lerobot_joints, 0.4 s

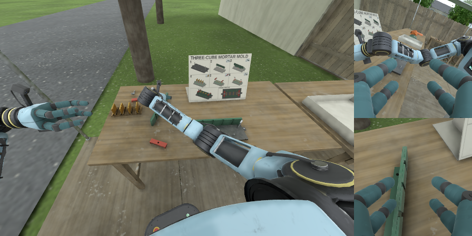R joints 48 1 -38 69 -16 -88 155, 673 -148 102, 61 -42 -67, -57 -82 0, 50, tips 18 -33 131, 19 34 131, -19 33 131, -19 -33 131. L joints 37 40 -13 89 -49 90 -131, 468 157 302, -16 -99 -7, -92 12 37, 44, tips 19 30 131, 19 -30 131, -19 -30 131, -19 30 131. Torso joints 703. Base. Camera 128 -26 561, 62 -24 -75, -36 -93 0
{"right_j1.pos": 47.8, "right_j2.pos": 0.5, "right_j3.pos": -37.5, "right_j4.pos": 68.7, "right_j5.pos": -16.1, "right_j6.pos": -88.4, "right_j7.pos": 154.6, "right_grip.pos": 45, "right_thumb_x.pos": 18.4, "right_thumb_y.pos": -32.9, "right_thumb_z.pos": 131.1, "right_index_x.pos": 18.6, "right_index_y.pos": 33.6, "right_index_z.pos": 131.4, "right_middle_x.pos": -18.6, "right_middle_y.pos": 32.8, "right_middle_z.pos": 131.2, "right_ring_x.pos": -18.6, "right_ring_y.pos": -33.1, "right_ring_z.pos": 131.0, "left_j1.pos": 37.2, "left_j2.pos": 39.6, "left_j3.pos": -13.4, "left_j4.pos": 89.1, "left_j5.pos": -48.8, "left_j6.pos": 90.1, "left_j7.pos": -130.8, "left_grip.pos": 39, "left_thumb_x.pos": 18.6, "left_thumb_y.pos": 30.1, "left_thumb_z.pos": 131.0, "left_index_x.pos": 18.6, "left_index_y.pos": -29.9, "left_index_z.pos": 131.1, "left_middle_x.pos": -18.6, "left_middle_y.pos": -29.9, "left_middle_z.pos": 131.1, "left_ring_x.pos": -18.6, "left_ring_y.pos": 29.9, "left_ring_z.pos": 131.1, "t1.pos": 702.6, "forward.pos": 0.0, "left.pos": 0.0, "turn_left.pos": 0.0}

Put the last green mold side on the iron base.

{"right_j1.pos": 47.6, "right_j2.pos": 0.8, "right_j3.pos": -37.5, "right_j4.pos": 69.4, "right_j5.pos": -16.0, "right_j6.pos": -88.5, "right_j7.pos": 154.5, "right_grip.pos": 45, "right_thumb_x.pos": 18.4, "right_thumb_y.pos": -32.9, "right_thumb_z.pos": 131.1, "right_index_x.pos": 18.6, "right_index_y.pos": 34.3, "right_index_z.pos": 131.3, "right_middle_x.pos": -18.6, "right_middle_y.pos": 32.8, "right_middle_z.pos": 131.2, "right_ring_x.pos": -18.6, "right_ring_y.pos": -33.8, "right_ring_z.pos": 130.9, "left_j1.pos": 37.1, "left_j2.pos": 39.7, "left_j3.pos": -13.4, "left_j4.pos": 89.6, "left_j5.pos": -48.8, "left_j6.pos": 89.9, "left_j7.pos": -130.6, "left_grip.pos": 39, "left_thumb_x.pos": 18.6, "left_thumb_y.pos": 29.9, "left_thumb_z.pos": 130.3, "left_index_x.pos": 18.6, "left_index_y.pos": -29.6, "left_index_z.pos": 131.4, "left_middle_x.pos": -18.6, "left_middle_y.pos": -29.6, "left_middle_z.pos": 131.4, "left_ring_x.pos": -18.6, "left_ring_y.pos": 29.6, "left_ring_z.pos": 131.4, "t1.pos": 702.6, "forward.pos": 30.1, "left.pos": 45.4, "turn_left.pos": -2.0}
